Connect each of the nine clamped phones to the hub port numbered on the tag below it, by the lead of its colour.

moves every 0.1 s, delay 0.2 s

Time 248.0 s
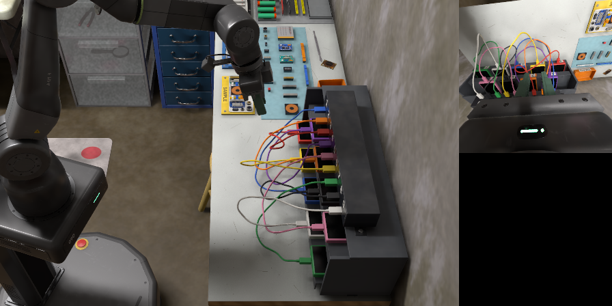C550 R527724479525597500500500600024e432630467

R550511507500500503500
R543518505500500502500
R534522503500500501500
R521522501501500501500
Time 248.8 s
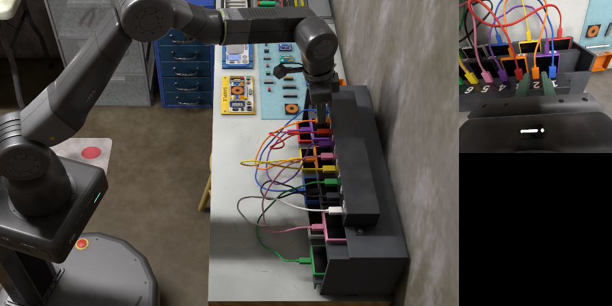C550 R558739483517599500500500600024e461652473

hold
R499499500
R499499500500500500476
hold
hold
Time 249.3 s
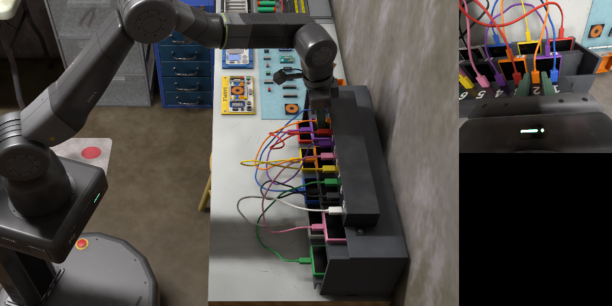C550 R558741483517598500500500600024e461652473

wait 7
R498498499
hold
hold
R497498499
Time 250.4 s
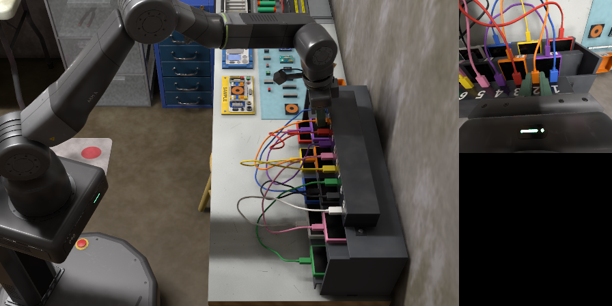C550 R558741483518598500500500600015e461652473

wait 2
R494498500
R491498500
R490498500
R492498499
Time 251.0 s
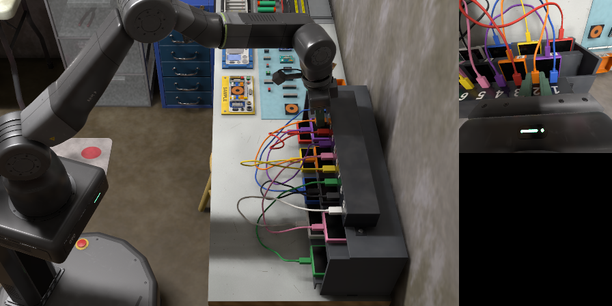C550 R556741483517598500500500600015e460651473

hold
R498500499
hold
hold
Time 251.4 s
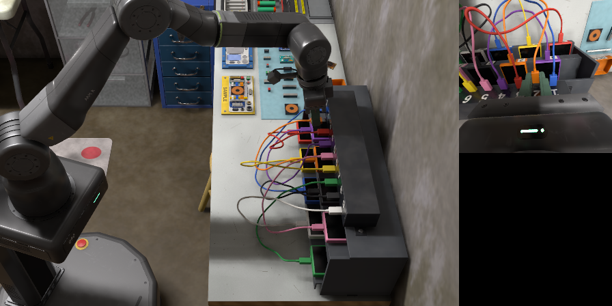C550 R555741483517598500500500600015e459650473

R501498500
R503498500
R504499499
R504500499
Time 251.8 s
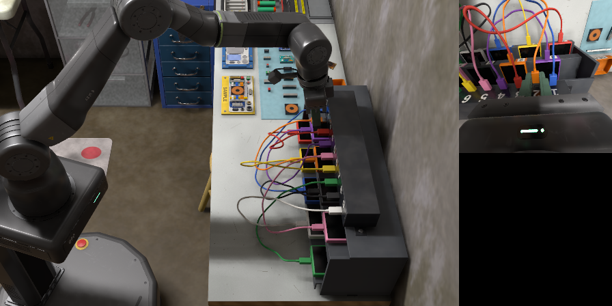C550 R556741484517598500500500600015e459651473

R507498499
R510498500
R512498500
R514499500
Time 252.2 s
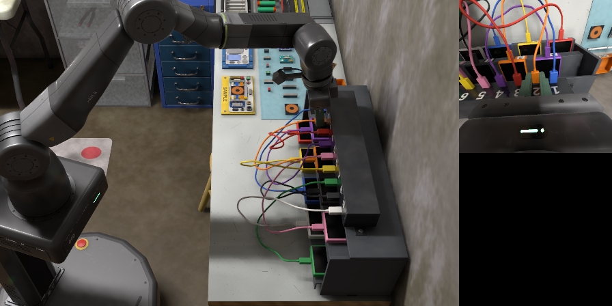C550 R558741483515599500500500600015e462653473

R515499500
hold
hold
R508499500
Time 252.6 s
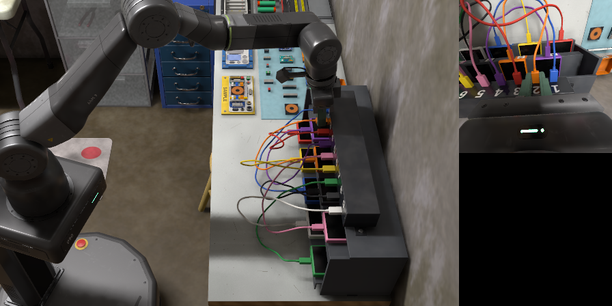C550 R558741483513599500499500600015e464656473

R503499500
R500499500
R498499500
hold
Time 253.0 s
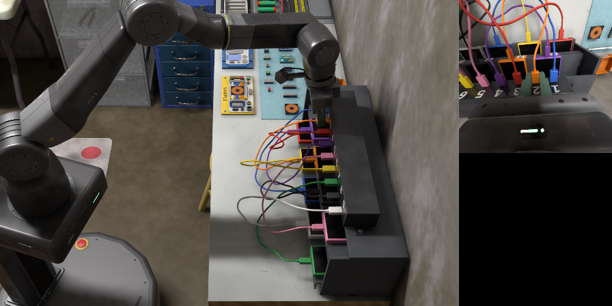C550 R558741483516599500499500600015e462653473

hold
R499498500500500499510
R498498500500500499507
hold
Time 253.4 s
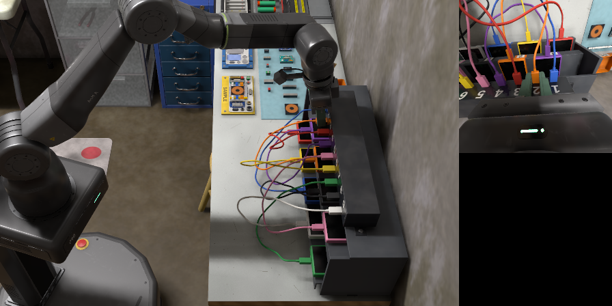C550 R558741483517599500500500600015e461652473

R498498500500500500500
hold
hold
hold
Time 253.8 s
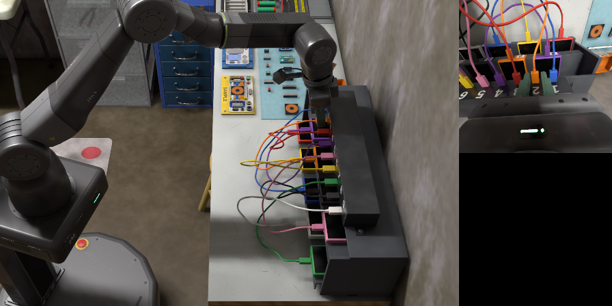C550 R558741484518598500500500600022e461652473

hold
R497491497
R496481494
R493473483
R491472470
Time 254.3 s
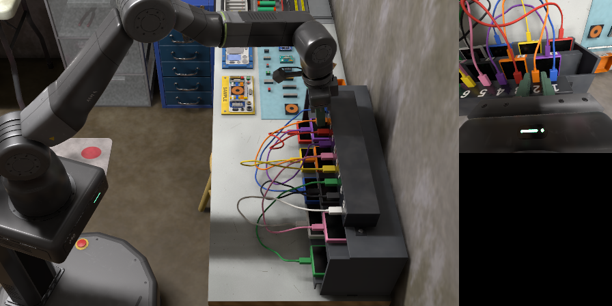C550 R557737482518598500500500600022e459650472

R491477458
R493484452
R495490450
R497495449
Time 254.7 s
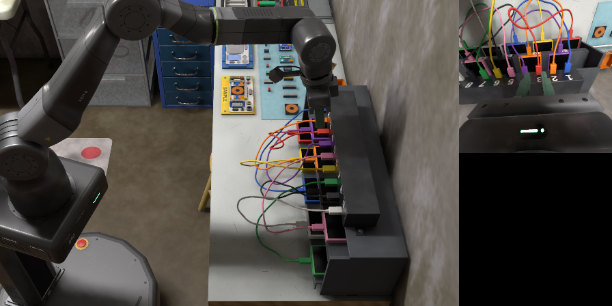C550 R554727463518598500500500600022e455644464

R498499448
R500501448
R503505450
R505510453
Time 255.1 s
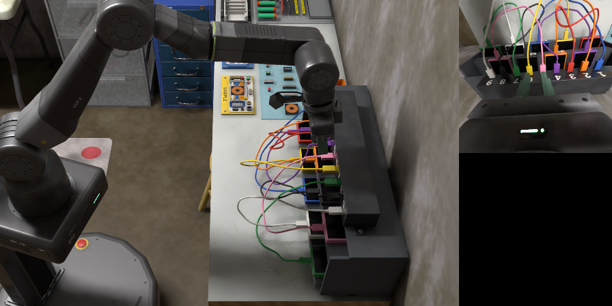C550 R554727444518598500500500600022e455643454

R507516462
R508520474
R506520487
R503517495
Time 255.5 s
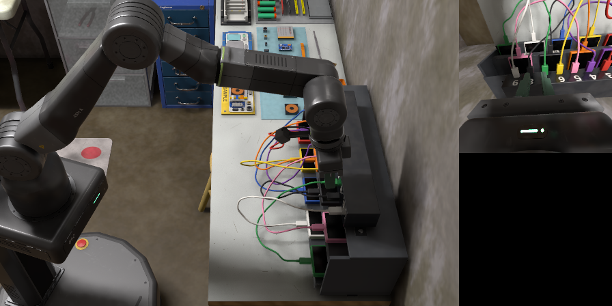C550 R557735426517598500500500600022e460648447

R500514499
R500510500
R499505500
hold
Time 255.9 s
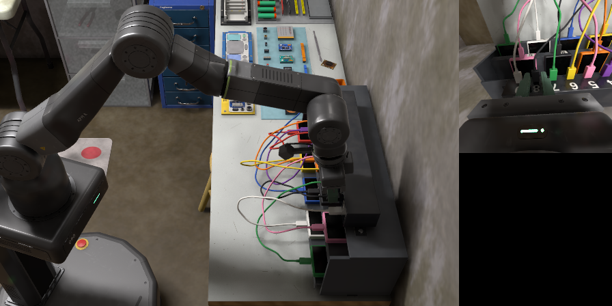C550 R558741426517598500500500600022e463651446

hold
R499499500500500500478
hold
hold
hold
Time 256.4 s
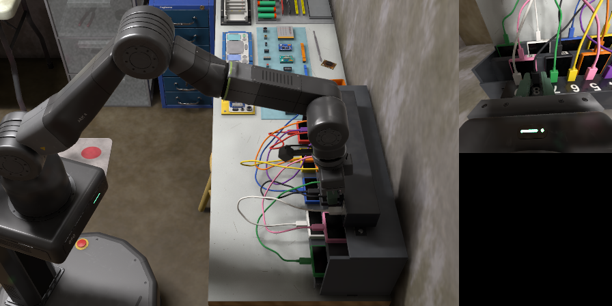C550 R558741426517598500500500600020e463651446

hold
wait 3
R496499500
R492499500
R490499500
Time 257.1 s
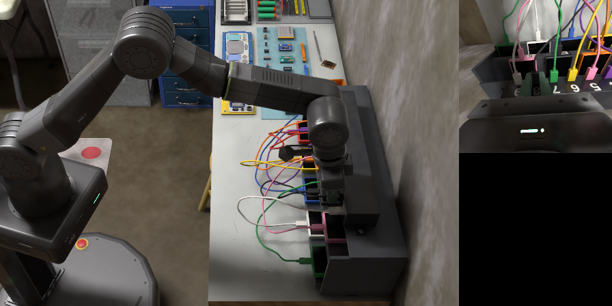C550 R558741426518598500500500600015e463650446

R490499500
hold
hold
hold
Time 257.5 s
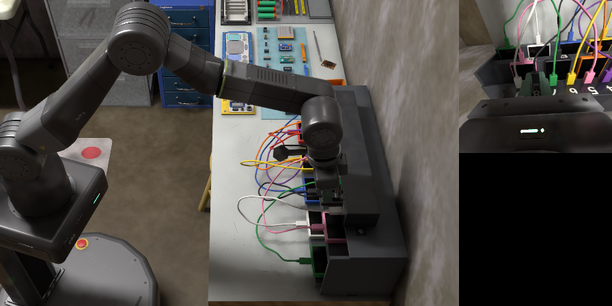C550 R555741426518598500500500600015e461649446

hold
R500499499
R502499500
R504499500
R505499500
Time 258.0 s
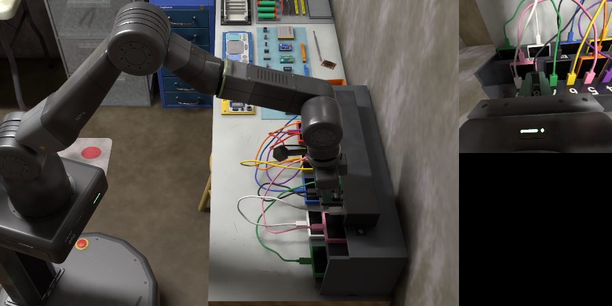C550 R556741426517598500500500600015e461649446

R508499500
R510499500
R512499500
R515499500
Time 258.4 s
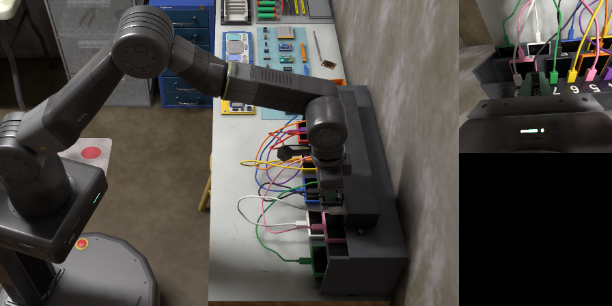C550 R558741426516599500500500600015e464652446

R516500500
hold
hold
R509500500
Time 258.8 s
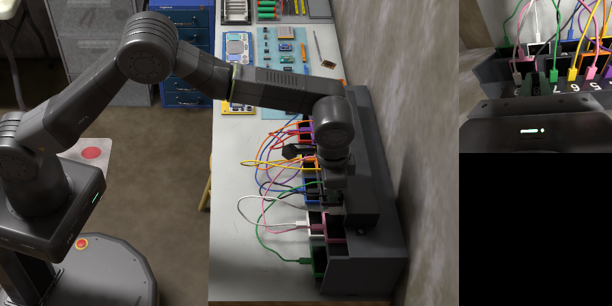C550 R558741426513599500500500600015e466654446

R504500500
R500500500
R498499500
R498499500
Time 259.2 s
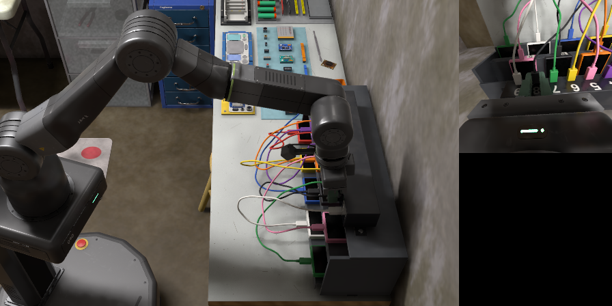C550 R558741426516599500500500600015e464652446

hold
hold
hold
hold
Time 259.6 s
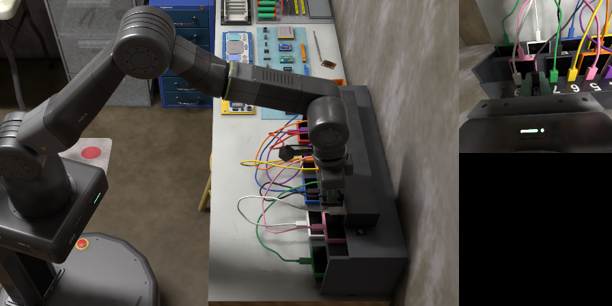C550 R558741426517599500500500600015e463651446

R497499500
hold
hold
hold
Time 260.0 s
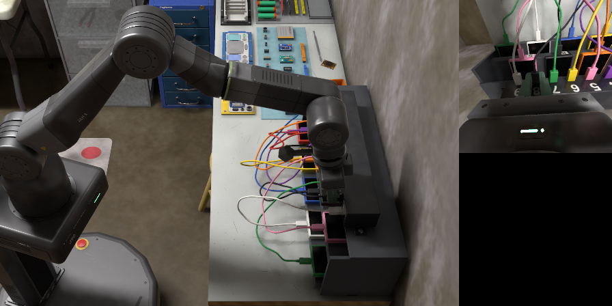C550 R558741426518598500500500600015e463650446

R494499500
R491499500
R490499500
R492499500
R496499499
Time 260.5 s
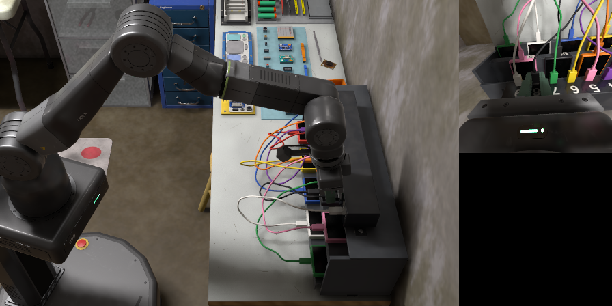C550 R556741426518598500500500600015e461649446

R498499499
hold
hold
hold
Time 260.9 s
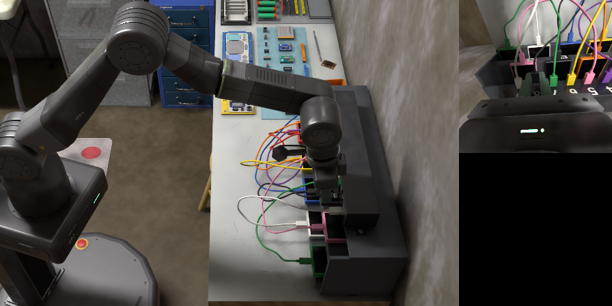C550 R555741426517598500500500600015e461648446

hold
R500500500
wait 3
R501499500
R503499500
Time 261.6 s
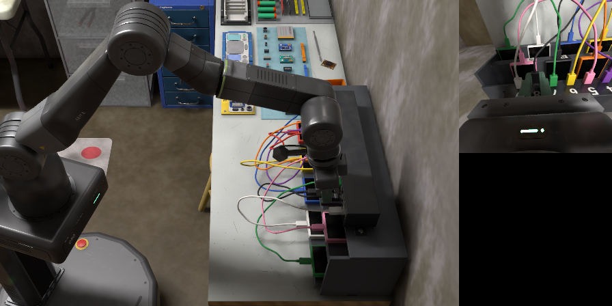C550 R555741426517598500500500600015e461649446

R504499500
R504499500
R507499500
R511499500
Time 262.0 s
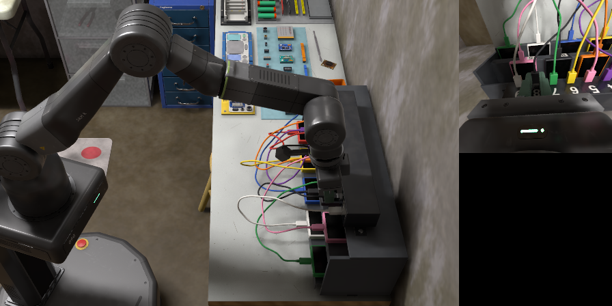C550 R557741426517599500500500600015e462650446

R514499500
R517500500
R517500500
R517500500
